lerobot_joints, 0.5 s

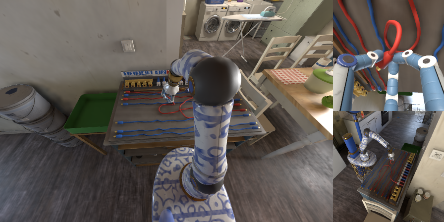R joints -21 17 -16 106 17 47 -142, 523 100 116, 18 16 -97, -74 67 -2, 11, tips 0 -17 145, 10 9 142, 0 10 141. Torso joints 496. Base. Head -4 53. Camera 14 146 652, 60 -4 -80, -7 -100 0
{"j1.pos": -21.4, "j2.pos": 17.4, "j3.pos": -15.8, "j4.pos": 106.4, "j5.pos": 17.3, "j6.pos": 46.8, "j7.pos": -141.8, "grip.pos": 8, "thumb_x.pos": 0.0, "thumb_y.pos": -16.9, "thumb_z.pos": 144.8, "index_x.pos": 10.4, "index_y.pos": 9.4, "index_z.pos": 141.8, "middle_x.pos": 0.5, "middle_y.pos": 10.3, "middle_z.pos": 140.9, "t1.pos": 495.8, "forward.pos": 0.0, "left.pos": 0.0, "turn_left.pos": 0.0, "pan.pos": -4.0, "tilt.pos": 53.0}

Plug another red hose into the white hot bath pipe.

{"j1.pos": -9.7, "j2.pos": 18.7, "j3.pos": -22.8, "j4.pos": 104.0, "j5.pos": 17.9, "j6.pos": 48.6, "j7.pos": -136.3, "grip.pos": 23, "thumb_x.pos": 0.0, "thumb_y.pos": 18.3, "thumb_z.pos": 119.8, "index_x.pos": -22.7, "index_y.pos": -11.6, "index_z.pos": 108.7, "middle_x.pos": 26.6, "middle_y.pos": -15.7, "middle_z.pos": 106.8, "t1.pos": 495.8, "forward.pos": 0.1, "left.pos": 0.0, "turn_left.pos": 0.0, "pan.pos": -4.0, "tilt.pos": 53.0}
